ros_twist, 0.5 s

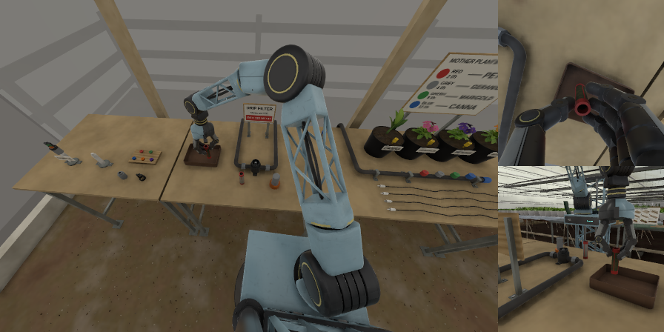R 611 532 117, -3 5 -100, -39 92 6, 21, tips 0 -21 175, 30 16 177, 0 22 179, -30 15 177. Camera 13 213 816, 58 8 -81, 13 -99 0

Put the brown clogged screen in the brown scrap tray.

twist: {linear: {x: -0.001, y: -0.001, z: -0.045}, angular: {x: 0.00, y: 0.00, z: 0.00}}
gripper: {position: 0.006}
thumb: {thumb_x: 0.000, thumb_y: 0.000, thumb_z: 0.000}
index: {index_x: 0.000, index_y: 0.000, index_z: 0.000}
middle: {middle_x: 0.000, middle_y: 0.000, middle_z: 0.000}
ring: {ring_x: 0.000, ring_y: 0.000, ring_z: 0.000}
